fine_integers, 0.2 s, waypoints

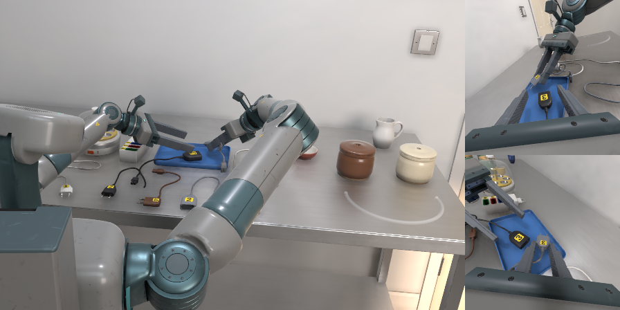R 865 -361 43, 55 51 -66, 68 -73 0, 34. L 830 -265 69, 27 -88 -39, -96 -24 -13, 77. Camera -668 -240 691, 91 -10 -40, -9 -99 5
86521,-36090,4348,-24330,-9618,-11059,3393,82955,-26455,6904,16912,-14339,12402,7702

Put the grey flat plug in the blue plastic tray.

86711,-35928,2291,-24170,-9642,-11083,4393,81165,-23433,11764,16870,-14300,12364,11702
